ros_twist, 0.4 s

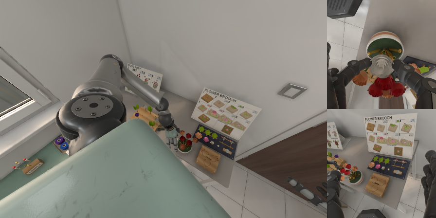R 474 -236 442, 55 71 -44, 68 -69 -24, 126, tips 0 -75 145, 23 74 147, 0 74 147, -23 74 147. L 358 230 160, 18 -25 -95, 83 55 1, 30, tips 0 25 144, 23 -82 144, 0 -23 146, -23 -78 145. Base. Head 49 52. Camera 102 57 867, 40 47 -79, 76 -65 0

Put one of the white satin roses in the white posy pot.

right_twist: {linear: {x: 0.000, y: 0.000, z: 0.000}, angular: {x: 0.00, y: 0.00, z: 0.00}}
right_gripper: {position: 0.126}
right_thumb: {thumb_x: 0.000, thumb_y: 0.000, thumb_z: 0.000}
right_index: {index_x: 0.000, index_y: 0.000, index_z: 0.000}
right_middle: {middle_x: 0.000, middle_y: 0.000, middle_z: 0.000}
right_ring: {ring_x: 0.000, ring_y: 0.000, ring_z: 0.000}
left_twist: {linear: {x: 0.013, y: -0.014, z: -0.030}, angular: {x: 0.00, y: 0.00, z: 0.00}}
left_gripper: {position: 0.015}
left_thumb: {thumb_x: 0.000, thumb_y: 0.000, thumb_z: 0.000}
left_index: {index_x: 0.000, index_y: 0.000, index_z: 0.000}
left_middle: {middle_x: 0.000, middle_y: 0.000, middle_z: 0.000}
left_ring: {ring_x: 0.000, ring_y: 0.000, ring_z: 0.000}
cmd_vel: {linear: {x: 0.000, y: 0.000}, angular: {z: 0.000}}
head: {pan: 0.00, tilt: 0.00}
